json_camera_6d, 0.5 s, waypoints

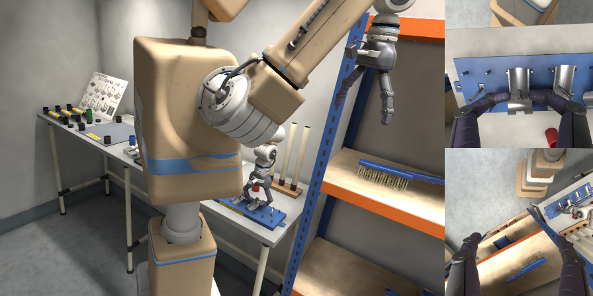R 322 -92 657, -11 92 39, -34 -40 85, 126, tips 0 -74 146, 0 74 147. L 135 226 1130, -11 91 39, -80 -32 51, 27, tips 0 23 130, 0 -21 131. Base. Camera 670, 10 -92 -39
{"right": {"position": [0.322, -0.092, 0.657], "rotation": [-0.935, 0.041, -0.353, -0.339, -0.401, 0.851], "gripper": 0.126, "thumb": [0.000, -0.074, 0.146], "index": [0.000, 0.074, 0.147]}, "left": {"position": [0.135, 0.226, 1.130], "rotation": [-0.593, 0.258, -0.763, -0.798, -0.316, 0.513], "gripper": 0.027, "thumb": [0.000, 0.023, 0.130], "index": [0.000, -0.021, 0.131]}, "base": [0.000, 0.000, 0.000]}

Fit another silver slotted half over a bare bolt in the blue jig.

{"right": {"position": [0.322, -0.092, 0.657], "rotation": [-0.935, 0.041, -0.353, -0.339, -0.401, 0.851], "gripper": 0.126, "thumb": [0.000, -0.074, 0.146], "index": [0.000, 0.074, 0.147]}, "left": {"position": [0.133, 0.236, 1.134], "rotation": [-0.592, 0.257, -0.763, -0.798, -0.315, 0.513], "gripper": 0.012, "thumb": [0.000, 0.017, 0.128], "index": [0.000, -0.012, 0.126]}, "base": [0.000, 0.000, 0.000]}
